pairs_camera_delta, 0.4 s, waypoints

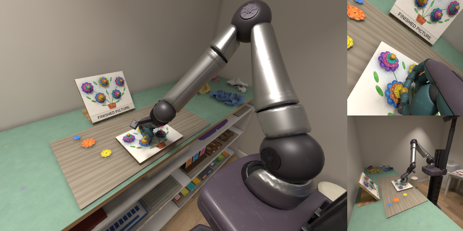R -126 104 707, -8 82 56, -59 -49 64, 2, tips 16 34 106, 19 57 109, 7 45 62, -10 43 56, -22 41 51. Base. Camera 542, 9 -83 -56

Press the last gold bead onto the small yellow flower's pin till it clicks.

position x=-1 y=+4 z=+3 rotation rx=+0.0 ry=+0.0 rz=+0.0 grip=-2 thumb thumb_x=+6 thumb_y=+22 thumb_z=-14 index index_x=+5 index_y=-22 index_z=-17 middle middle_x=+0 middle_y=+0 middle_z=+0 ring ring_x=+0 ring_y=+0 ring_z=+0 little little_x=+1 little_y=-1 little_z=+1 | base forward=+0 left=+0 turn_left=+0.0
